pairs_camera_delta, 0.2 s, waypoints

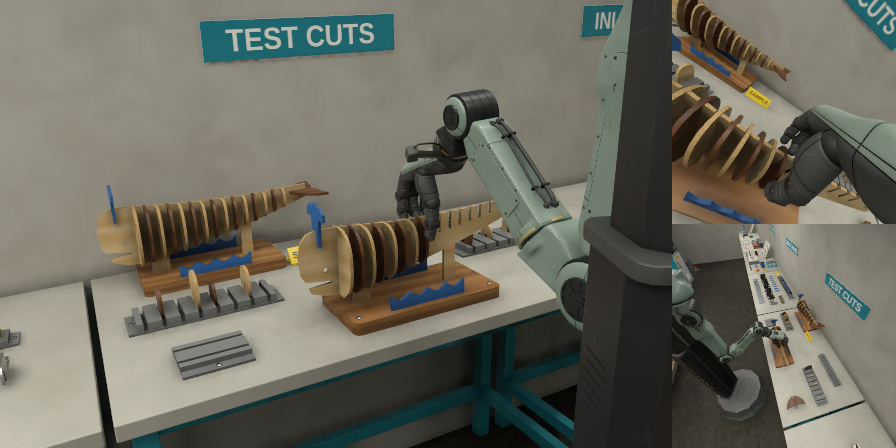R 159 -2 1112, 2 93 38, -34 -35 87, 63, tips 20 14 149, 28 102 150, 5 89 148, -16 91 146. Base. Camera 1307, -5 -95 -31

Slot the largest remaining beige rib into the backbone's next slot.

position x=-17 y=-34 z=-12 grip=+20 thumb thumb_x=+0 thumb_y=-9 thumb_z=+0 index index_x=-1 index_y=+10 index_z=+0 middle middle_x=+0 middle_y=+17 middle_z=+2 ring ring_x=+0 ring_y=+15 ring_z=+0 | base forward=+0 left=+0 turn_left=+0.0
